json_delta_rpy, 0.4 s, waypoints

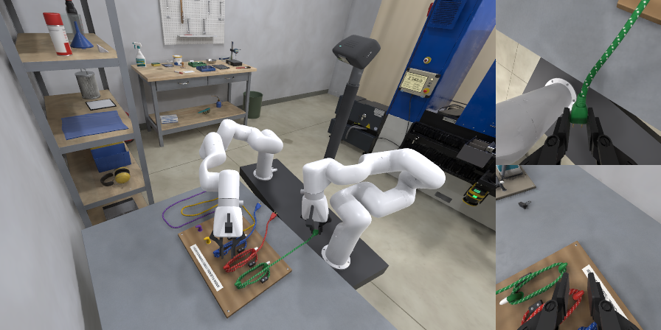R 553 235 143, 29 67 -69, 92 -39 0, 26. L 157 254 102, -8 33 -94, 58 -75 -31, 23. Camera 770 698 858, -41 -72 -56, -89 45 8

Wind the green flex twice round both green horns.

{"right": {"position": {"x": -0.2, "y": 0.2, "z": 0.1}}, "left": {"position": {"x": 11.9, "y": -74.6, "z": -57.1}, "rotation": {"roll": -2.2, "pitch": -9.5, "yaw": 8.0}, "grip": 0.00}}
